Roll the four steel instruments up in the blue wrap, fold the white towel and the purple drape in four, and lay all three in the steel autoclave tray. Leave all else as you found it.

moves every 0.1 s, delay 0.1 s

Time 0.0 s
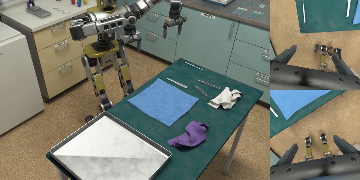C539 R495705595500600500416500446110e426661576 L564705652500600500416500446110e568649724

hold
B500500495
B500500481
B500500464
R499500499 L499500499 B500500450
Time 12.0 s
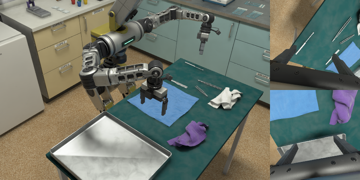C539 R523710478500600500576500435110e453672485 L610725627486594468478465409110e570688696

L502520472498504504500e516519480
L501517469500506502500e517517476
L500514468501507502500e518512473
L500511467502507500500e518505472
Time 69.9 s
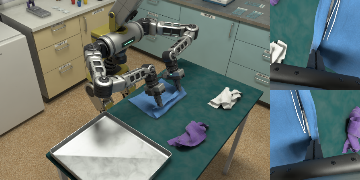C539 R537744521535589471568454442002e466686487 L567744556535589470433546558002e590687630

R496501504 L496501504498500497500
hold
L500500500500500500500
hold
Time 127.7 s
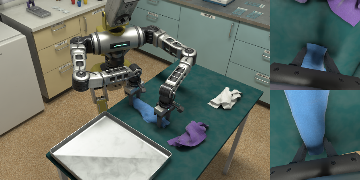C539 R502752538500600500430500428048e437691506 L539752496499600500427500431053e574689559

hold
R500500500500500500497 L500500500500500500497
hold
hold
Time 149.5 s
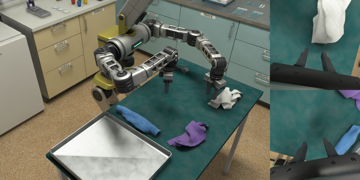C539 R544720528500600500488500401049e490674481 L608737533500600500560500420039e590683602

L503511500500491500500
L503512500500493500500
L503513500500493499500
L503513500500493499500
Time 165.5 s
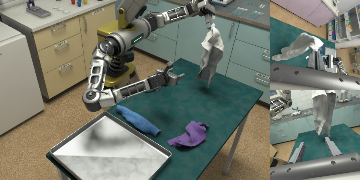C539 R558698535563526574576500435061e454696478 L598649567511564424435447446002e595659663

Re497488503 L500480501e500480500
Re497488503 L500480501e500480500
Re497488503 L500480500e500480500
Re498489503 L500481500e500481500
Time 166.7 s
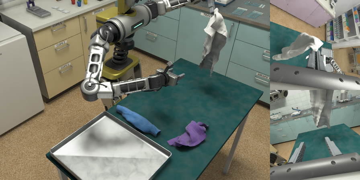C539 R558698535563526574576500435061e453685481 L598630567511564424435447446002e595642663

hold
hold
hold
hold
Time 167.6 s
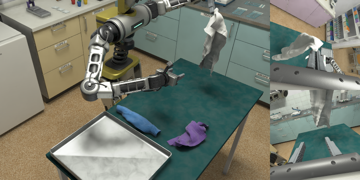C539 R558698535563526574576500435061e454687481 L598630567511564424435447446002e595642663

R519510519503500497500
R519510518503500498500
R519510519503500498500
R519510519503500497500e520514509
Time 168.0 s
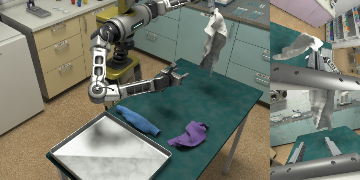C539 R567703543563520575576500435061e463695486 L598630567511564424435447446002e595642663

R518510518503500497500
R518509518503501498500
R518510518503501498500
R518510518502500498500
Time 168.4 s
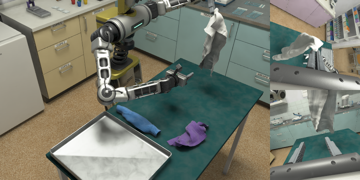C539 R575707552564514575576500435061e472701491 L598630567511564424435447446002e595642663

R518510518502500497500
R517509517503500498500
R510505511502500499500
R503501503
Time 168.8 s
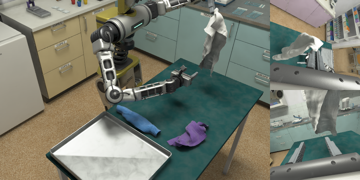C539 R583711559564509576576500435061e478707498 L598630567511564424435447446002e595642663

hold
hold
R506502506
R511505512
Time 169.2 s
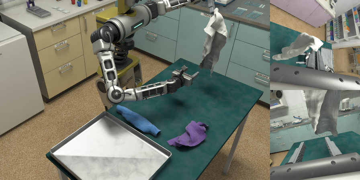C539 R583711559565508576576500435061e479707499 L598630567511564424435447446002e595642663

R513505514e514501507
R512505513e514500507
R512505513
R512505514
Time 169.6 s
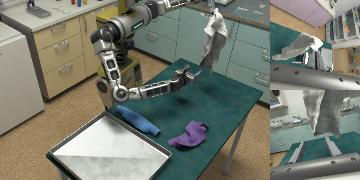C539 R589713565564508576576500435061e484708501 L598630567511564424435447446002e595642663

R512504514
R511503513
R511502512
R511501513
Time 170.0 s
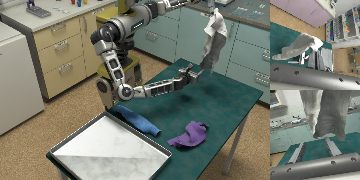C539 R594715572564508576576500435061e491709507 L598630567511564424435447446002e595642663

R511501513
R510501512
R506501507
R502500502
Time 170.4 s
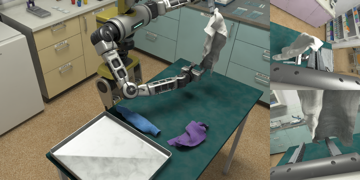C539 R599716577564508576576500435061e496709511 L598630567511564424435447446002e595642663

hold
hold
hold
R500500500500500500494
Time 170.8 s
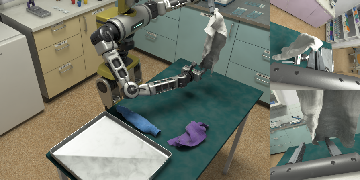C539 R599716577564508576576500435061e496709511 L598630567511564424435447446002e595642663

hold
hold
R500500500500500500494
hold
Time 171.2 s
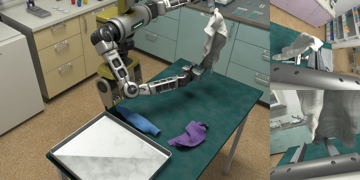C539 R599716577565508576576500435049e496709511 L598630567511564424435447446002e595642663

R500500500500500500496
hold
hold
R500500500500500500494
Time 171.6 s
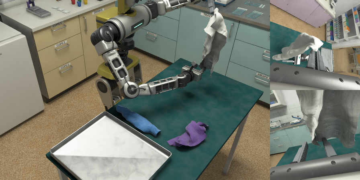C539 R599716577565508576576500435045e496709511 L598630567511564424435447446002e595642663

hold
R500500500500500500494
hold
R500500500500500500497
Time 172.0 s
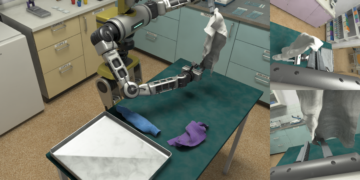C539 R599716577565508576576500435033e496709511 L598630567511564424435447446002e595642663

hold
R500500500500500501494
hold
R500500500500500500494
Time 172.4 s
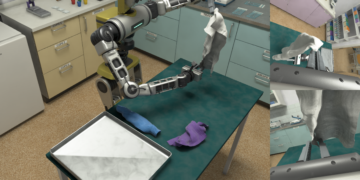C539 R599716577564509576576500435024e496709511 L598630567511564424435447446002e595642663

hold
R500500500500500500497
hold
R500500500500500500495
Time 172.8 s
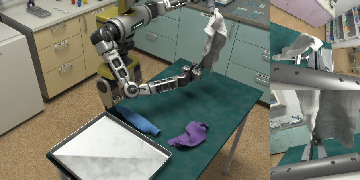C539 R599716577564509576576500435015e496709511 L598630567511564424435447446002e595642663

hold
R499500500500500500497
hold
R500501500500500500497
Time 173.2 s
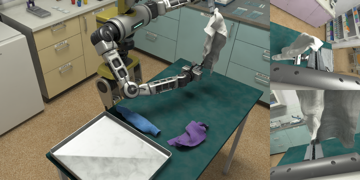C539 R599716577564509576576500435004e496709511 L598630567511564424435447446002e595642663

hold
hold
hold
hold
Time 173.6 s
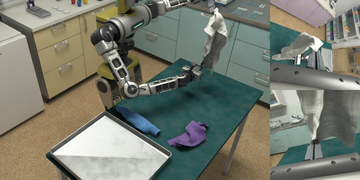C539 R599716577564509576576500435002e496709511 L598630567511564424435447446002e595642663

R500500500500500500504
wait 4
R490493491498500501500e495488480 L504503504500503500500
R481486482495500503500e490476463 L507506508499506499500
R478483479494500504500 L508507510499506499500
R477483480495500505500 L508507510500506499500
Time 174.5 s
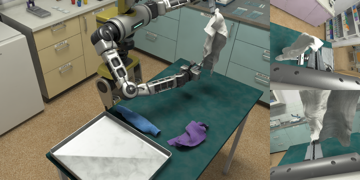C539 R595713573565513575576500435002e493704503 L600631569508564423432447449002e594644665

R477483479495500505500 L509507510499506498500
R478484479495500504500 L509507510499506498500
R478484480495499504500 L508507510500507499500
R478484480495499504500e483470478 L508507510500507499500
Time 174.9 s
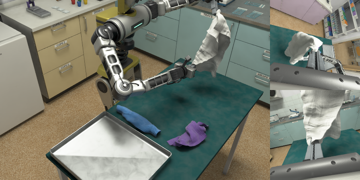C539 R583705563563525573576500435002e485687486 L604635574501563422426448457002e593648670

R480482481495500504500 L509509510499506498500
R482479484494500505500 L509512511499506498500
R485474488492500507500 L510516512497509498500
R488470491490500508500 L511521513496511497500
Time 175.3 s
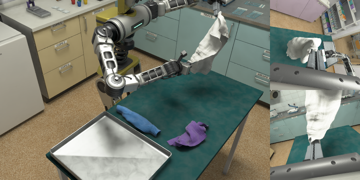C539 R575696555561536570576500435002e479672478 L608640578495562421420450466002e591652675

R490467493490500509500 L512525515495512496500
R492465495490499509500 L512527515494513495500
R493464496489499509500 L512528515494513495500
R493464496489500509500e510461504 L513528515494512496500
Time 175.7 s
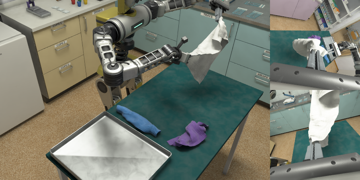C539 R570681552555554564576500435002e481655477 L613651585483556419413453486002e587658681

R494464497489500509500e510460506 L511528513495512496500
R496465499490500509500 L507528510495512496500
R501466503492500507500 L502527504494511496500
R504467506493500505500 L498527500494509496500e497506503
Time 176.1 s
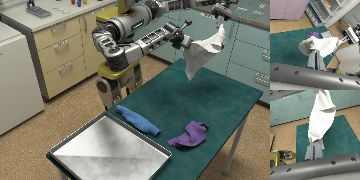C539 R568665551546571553576500435002e487640481 L618663590471550418410457506002e586662683

R506468508494500505500 L494527496494508497500e498505502
R508469510494500505500 L491527494494508498500
R509469511494500505500 L491527492494508498500
R509469511494500504500 L491526492493508497500
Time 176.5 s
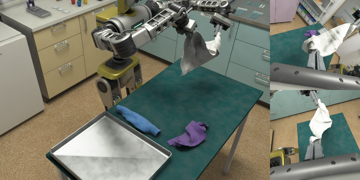C539 R571651555540579546576500435002e496628489 L615676588462543418410462522002e585665683

R509469510495500504500e516474525 L491527493493508497500
R509469510495500504500 L491527493494508497500
R508469510494500505500 L491527493494508498500
R508471510494500504500 L492525494494507498500
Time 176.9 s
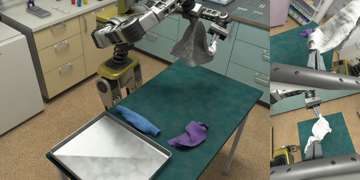C539 R575637559534585539576500435002e503617501 L611687584454536419412469536002e586671680

R505482506497500502500 L495515496
L498504498499501499500
hold
R500500500
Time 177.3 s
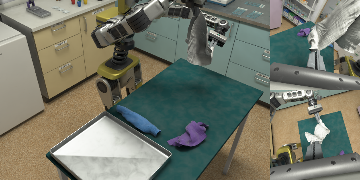C539 R577630562531588536576500435002e506614506 L609693583451533420413472542002e586673679

L500500501500500500522
hold
L500500501501500500540
L501501502501501500525
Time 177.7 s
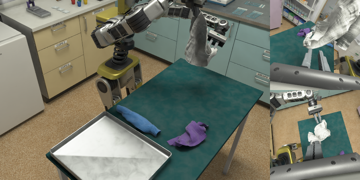C539 R577630562531588536576500435002e506614506 L609693583451533420413473542024e586673679

L501502503500501500508
L501505506497502499500
L502508510493504498500
L502511513490506497500
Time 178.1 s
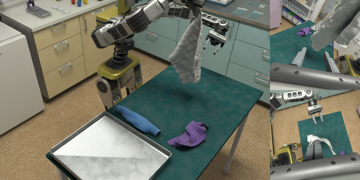C539 R577630562531588536576500435002e506614506 L609695585449532420414475545053e585674679

L502513515489507496505
L503514516489507496500
L503514516489507496500
L502513516489507496500
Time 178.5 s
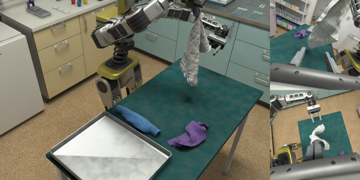C539 R577630562531588536576500435002e506614506 L611700592442522422419488557058e585679677

L502513515489507496500e500516489
L501510511493505497500e500514491
L500505505497503499503
hold
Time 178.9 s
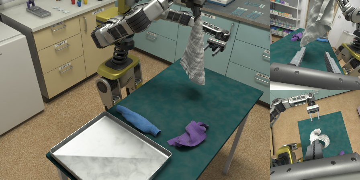C539 R577630562531588536576500435002e506614506 L611705598436514425424500565059e585684674

L500500500
R500500500
hold
hold
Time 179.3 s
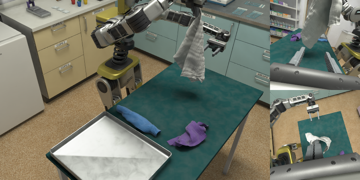C539 R577630562531588536576500435002e506614506 L611705598435514425424500565061e585684674

hold
hold
hold
hold
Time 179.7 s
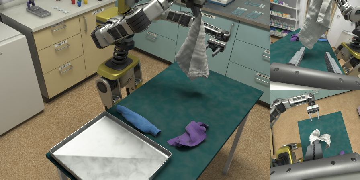C539 R577630562531588536576500435002e506614506 L611705598435514425424500565061e585684674

hold
hold
hold
hold
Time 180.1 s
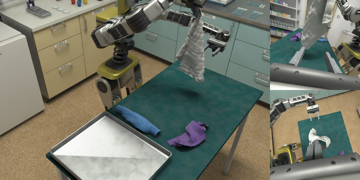C539 R577630561531588536576500435002e506614506 L611705598435514425424500565061e585684674

hold
hold
hold
hold
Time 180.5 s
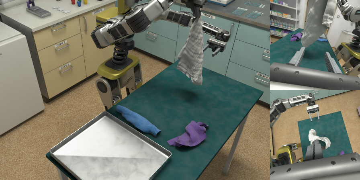C539 R577630561531588536576500435002e506614506 L611705598435514425424500565061e585684674

hold
hold
hold
hold
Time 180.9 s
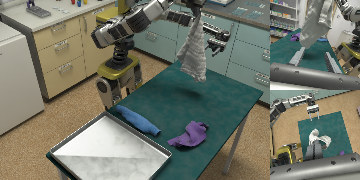C539 R577630561531588536576500435002e506614506 L611705598435514425424500565061e585684674

hold
hold
hold
hold
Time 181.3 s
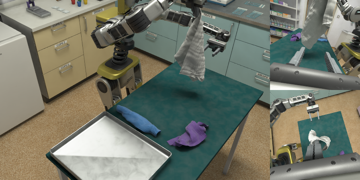C539 R577630561531588536576500435002e506614506 L611705598435514425424500565061e585684674

hold
hold
hold
hold
